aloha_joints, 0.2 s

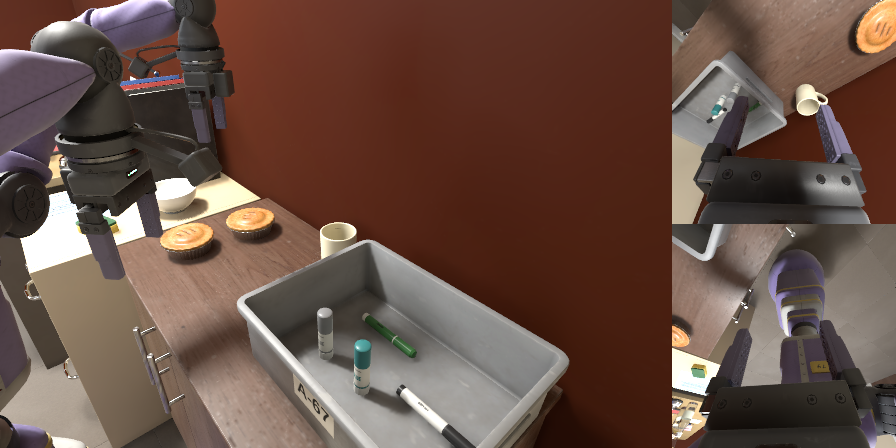R joints 134 4 -88 78 -56 101 -102, 323 53 315, 0 0 -100, 0 -100 0, 68. L joints 8 132 11 81 131 -104 1, 299 357 351, 0 0 -100, 0 100 0, 68. Torso joints 249. Camera 571 -279 542, -9 86 -50, 99 10 -1
[0.144, 2.301, 0.192, 1.413, 2.285, -1.808, 0.011, 1.00, 2.342, 0.075, -1.539, 1.364, -0.975, 1.758, -1.786, 1.00, 0.249]

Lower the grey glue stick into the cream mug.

[0.162, 2.244, 0.270, 1.422, 2.230, -1.863, 0.053, 1.00, 2.280, 0.070, -1.416, 1.379, -1.064, 1.836, -1.722, 1.00, 0.225]
